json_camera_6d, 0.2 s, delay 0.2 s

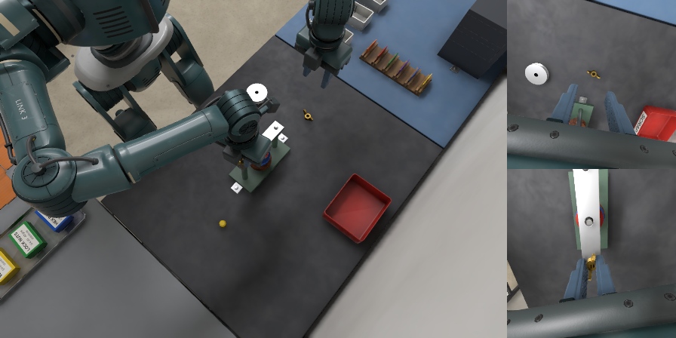R -23 -22 790, 1 35 94, 86 48 -19, 14. L 146 -215 827, 2 36 93, 76 60 -25, 41. Base. Camera 864, -2 -35 -94
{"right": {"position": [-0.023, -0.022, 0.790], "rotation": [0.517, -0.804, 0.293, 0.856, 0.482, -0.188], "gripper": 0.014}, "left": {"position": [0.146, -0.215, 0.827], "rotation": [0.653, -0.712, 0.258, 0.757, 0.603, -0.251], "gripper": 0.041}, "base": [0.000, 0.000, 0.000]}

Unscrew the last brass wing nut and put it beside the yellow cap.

{"right": {"position": [-0.023, -0.022, 0.787], "rotation": [-0.100, -0.932, 0.349, 0.995, -0.098, 0.023], "gripper": 0.007}, "left": {"position": [0.146, -0.215, 0.827], "rotation": [0.654, -0.712, 0.257, 0.756, 0.604, -0.251], "gripper": 0.041}, "base": [0.000, 0.000, 0.000]}
